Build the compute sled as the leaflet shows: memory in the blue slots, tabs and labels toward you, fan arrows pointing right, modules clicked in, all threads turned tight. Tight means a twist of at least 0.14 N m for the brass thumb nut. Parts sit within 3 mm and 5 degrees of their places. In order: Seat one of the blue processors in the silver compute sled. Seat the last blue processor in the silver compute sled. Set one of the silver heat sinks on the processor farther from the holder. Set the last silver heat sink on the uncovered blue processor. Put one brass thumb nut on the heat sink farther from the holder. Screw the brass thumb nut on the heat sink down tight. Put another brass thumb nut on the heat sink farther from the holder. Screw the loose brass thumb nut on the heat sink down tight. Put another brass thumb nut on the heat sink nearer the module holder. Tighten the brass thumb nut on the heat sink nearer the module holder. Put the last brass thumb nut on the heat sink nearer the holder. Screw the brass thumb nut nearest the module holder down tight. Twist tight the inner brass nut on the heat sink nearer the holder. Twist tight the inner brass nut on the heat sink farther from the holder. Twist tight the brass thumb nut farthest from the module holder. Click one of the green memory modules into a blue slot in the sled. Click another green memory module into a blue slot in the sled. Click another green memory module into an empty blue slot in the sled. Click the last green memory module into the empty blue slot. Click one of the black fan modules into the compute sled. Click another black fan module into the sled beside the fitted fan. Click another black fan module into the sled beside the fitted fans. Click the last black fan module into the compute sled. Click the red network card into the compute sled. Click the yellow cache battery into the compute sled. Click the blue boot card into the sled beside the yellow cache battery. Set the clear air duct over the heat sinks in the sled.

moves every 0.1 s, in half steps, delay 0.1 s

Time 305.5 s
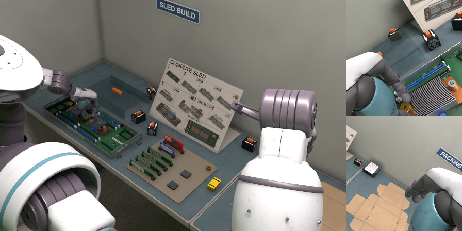C537 R565651402500600499567501574119t521486652i530630654m506630655e527677306 L409768603500600501433501426003t515459653i531427655m509444592e289667554

Lt500485498i500512497
Lt495497499i503501500
Lt494500499i505498500
Lt495501499i505497500
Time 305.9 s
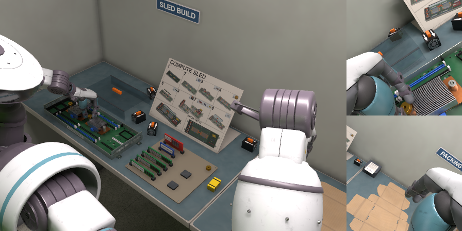C537 R565651402500600499567501574119t521486652i530630654m506630655e527677306 L409768603500600501433500425000t508455654i536431655m509444592e289667554

Lt500505500i500494500
Lt507508500i493491500
Lt514509500i487491500
Lt515507500i487494500
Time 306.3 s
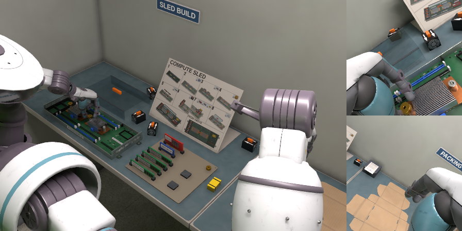C537 R565651402500600499567501574119t521486652i530630654m506630655e527677306 L409768603500600501433501426004t507459653i537424655m509444592e290667554

Lt510501500i492500500
Lt505493499i497508499
Lt502487498i500513498
Lt499488497i501513497
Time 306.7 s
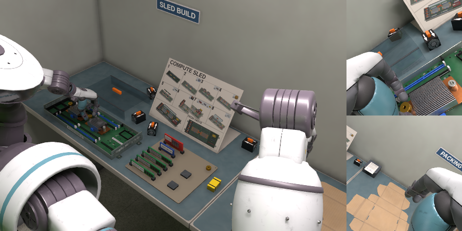C537 R565651402500600499567501574119t521486652i530630654m506630655e527677306 L409768603500600501433501426009t521463653i524422655m509444592e289667554

Lt498489497
Lt498489497i503511497
Lt497488497i504511497
Lt496487497i505512497
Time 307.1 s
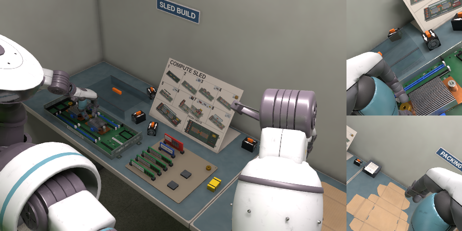C537 R565651402500600499567501574119t521486652i530630654m506630655e527677306 L409768603500600501433501426005t520460653i526424655m509444592e289667554

Lt495486498i505512497
Lt495485498i504513497
L498502503t495485497i503511497
Lt496485497i502511497
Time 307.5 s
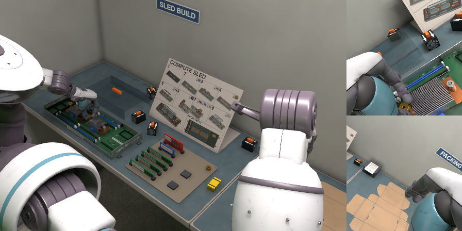C537 R565651402500600499567501574119t521486652i530630654m506630655e527677306 L409768602500600500433501426000t516458654i533430655m509444592e289667554

Lt491495499i504500501
Lt489498499i505496501
Lt489499498i505494501
Lt496501499i502494500
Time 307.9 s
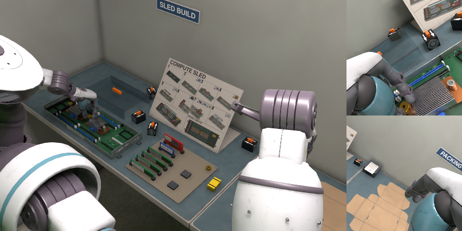C537 R565651402500600499567501574119t521486652i530630654m506630655e527677306 L409768602500600501433501426000t506456654i538430655m509444592e289667554

Lt504506499i496491500
Lt512509500i490490501
Lt515508500i486492501
Lt512504500i489498500
